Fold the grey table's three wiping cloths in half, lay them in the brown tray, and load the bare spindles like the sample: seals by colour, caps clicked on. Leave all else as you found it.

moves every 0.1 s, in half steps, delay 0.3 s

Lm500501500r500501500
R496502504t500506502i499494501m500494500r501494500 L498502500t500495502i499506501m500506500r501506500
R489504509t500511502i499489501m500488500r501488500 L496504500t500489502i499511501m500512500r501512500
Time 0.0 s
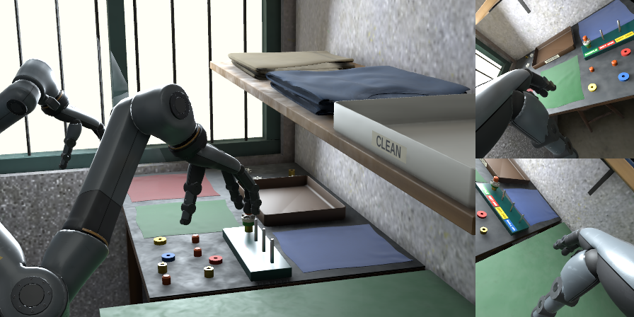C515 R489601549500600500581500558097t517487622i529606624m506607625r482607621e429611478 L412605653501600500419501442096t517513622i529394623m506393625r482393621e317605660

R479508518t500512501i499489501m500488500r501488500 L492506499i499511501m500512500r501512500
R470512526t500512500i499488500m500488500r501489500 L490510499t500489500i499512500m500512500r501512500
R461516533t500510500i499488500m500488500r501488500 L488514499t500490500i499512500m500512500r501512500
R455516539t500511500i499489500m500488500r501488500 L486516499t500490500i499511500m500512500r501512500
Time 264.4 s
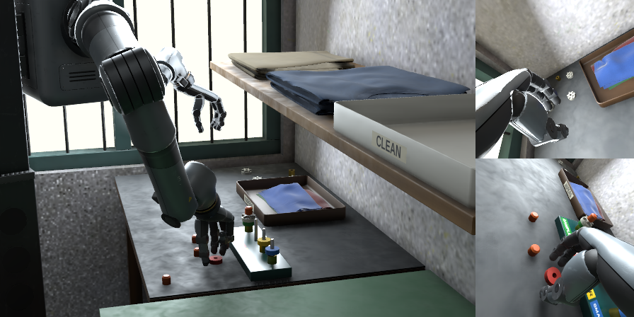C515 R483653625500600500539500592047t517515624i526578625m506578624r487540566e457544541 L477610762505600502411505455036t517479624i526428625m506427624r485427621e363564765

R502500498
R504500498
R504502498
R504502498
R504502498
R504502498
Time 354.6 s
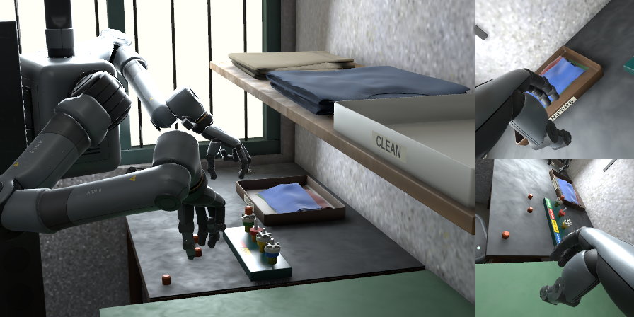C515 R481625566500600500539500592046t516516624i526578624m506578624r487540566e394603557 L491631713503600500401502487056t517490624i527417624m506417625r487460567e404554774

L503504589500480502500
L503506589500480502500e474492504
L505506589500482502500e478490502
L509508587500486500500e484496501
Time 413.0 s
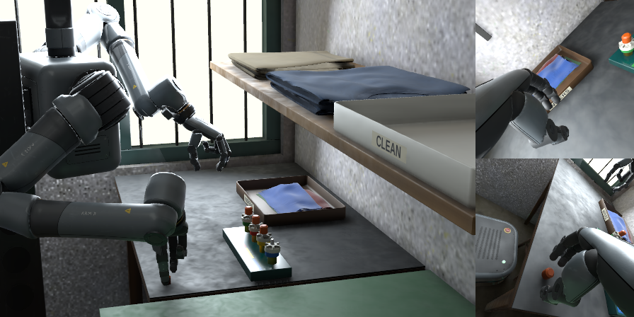C515 R461651598500600500500500600046t516516624i526578624m506578624r487540566e379605575 L478624710500600500400500495040t517482623i526425624m506426624r487460566e400535770

hold
R500502498502500500500
R500504498
R500504500
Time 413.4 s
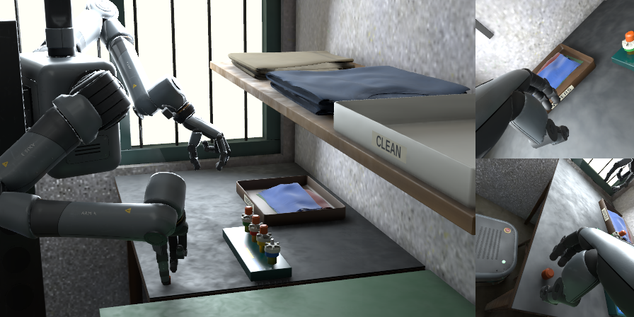C515 R461651598500600500500500600046t516516624i526578624m506578624r487540566e379605575 L478624711500600499400500495040t517482623i526425624m506426624r487460566e400533770

R500506500
R500506500
R500504500
R500504500
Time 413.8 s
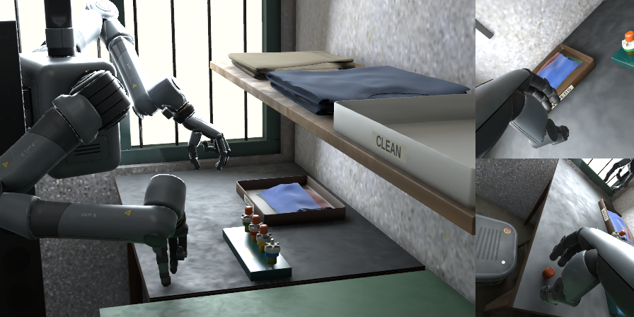C515 R461652597500600501500499600046t516516624i526578624m506578624r487540566e379605575 L478624711500600500400500495040t517482623i526425624m506426624r487460566e400533770

R500506500
hold
R500504500
R500504500
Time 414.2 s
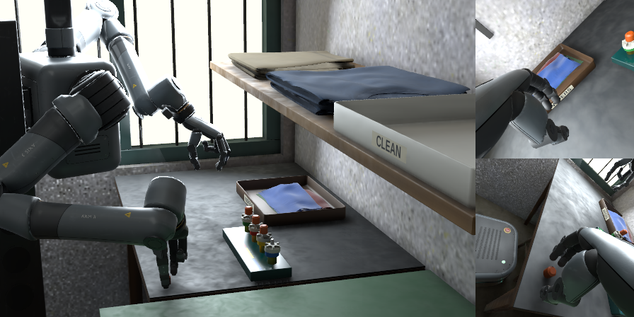C515 R461653597500600500500500600046t516516624i526578624m506578624r487540566e380605576 L478624711500600500400500494040t517482623i526425624m506426624r487460566e400533770

R500506500
R500506500
R500504500
R500500500i500500501
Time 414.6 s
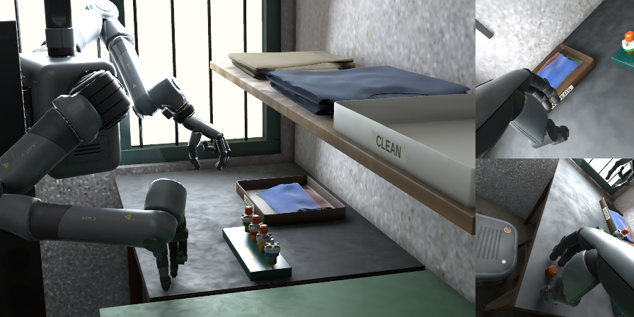C515 R461654597500600501500499600046t516516624i526578624m506578624r487540566e380605576 L478624711500600500400500495040t517482623i526425624m506426624r487460566e400533770

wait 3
Ri500501500
hold
Rt500505500i499494500m500496501
R500498500i499495500m500496500
Rt500505500i499494500m500495500
Rt500504500i499494500m500495500
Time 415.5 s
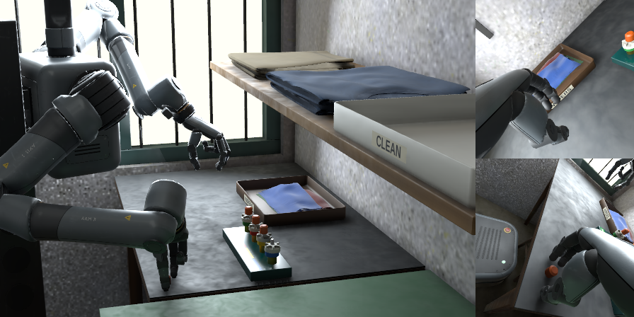C515 R461654598500600501500499600046t516516624i526577625m506578624r487540566e380605576 L478624711500600500400500495040t517482623i526425624m506426624r487460566e400533770

Rt500504500i499494500m500495500
R500498500t500504500i499494500m500495500
Rt500504500i499494500m500495500
Rt500505500i499494500m500495500
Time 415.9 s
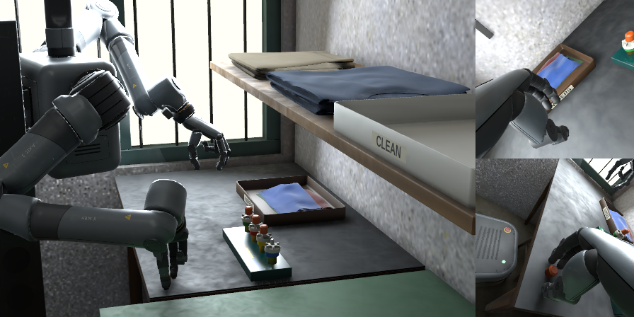C515 R461654598500600501500499600033t516522624i526570625m506571625r487540566e380605576 L478624711500600500400500495040t517482623i526425624m506426624r487460566e400533770

Rt500505500i499493500m500495500
Rt500505500i499493500m500495500
Rt500505500i499493499m500495500
Rt500501500i500496499m500495500
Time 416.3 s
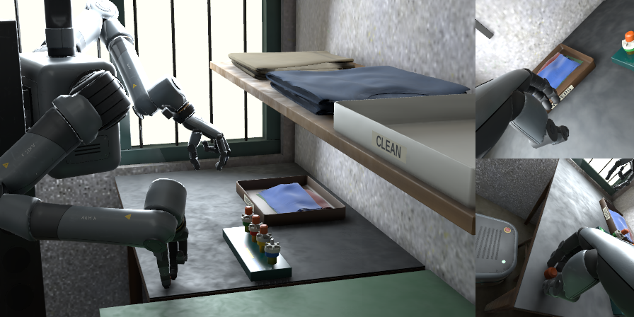C515 R461654598500600501500499600020t517527624i525561625m506565625r487540566e380605576 L478624711500600500400500495040t517482623i526425624m506426624r487460566e400533770

Ri500499499m500495500
Rm500495500
Rm500495500
Rt501501500m500495500
